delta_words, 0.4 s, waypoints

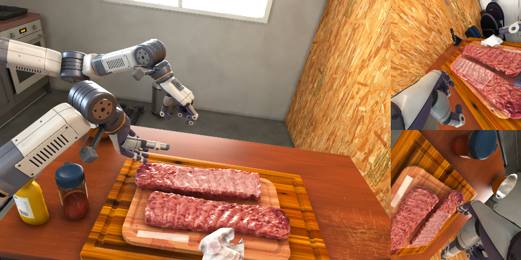R -59 439 539, 86 46 21, -50 74 44, 96, tips 15 -12 123, 21 106 124, 4 106 125, -13 107 122, -28 104 102. L -4 441 702, 3 100 -1, -93 3 35, 29, tips 16 -16 107, 16 -77 108, 6 -44 75, -10 -40 66, -21 -39 59. Camera 1590, 6 55 83, 99 -11 0

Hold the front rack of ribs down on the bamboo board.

R left 10 down 26 away 18 tipaway 14 cw 21 tipleft 13t500500500 L right 31 down 13 near 17 cw 2t500500500i500500500m500500500r500500500l499500501
